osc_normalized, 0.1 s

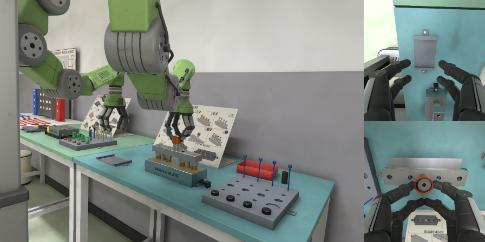R 513 24 128, 0 -1 -100, -4 100 -1, 29, tips 18 -23 146, 18 22 146, -18 5 140, -18 -6 141. L 433 336 128, 0 0 -100, 100 0 0, 54, tips 18 35 147, 18 -35 147, -18 -35 147, -18 35 146. Base. Camera -198 -546 299, 78 62 -12, 63 -78 6

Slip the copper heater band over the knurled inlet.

[0.001, 0.000, -0.014, 0.000, 0.000, 0.000, 0.77, 0.000, 0.000, 0.000, 0.000, 0.000, 0.000, 0.000, 0.000, 0.000, 0.000, 0.000, 0.000, 0.000, 0.000, 0.000, 0.000, 0.000, 0.000, 0.13, 0.000, 0.000, 0.000, 0.000, 0.000, 0.000, 0.000, 0.000, 0.000, 0.000, 0.000, 0.000, 0.000, 0.000, 0.000]
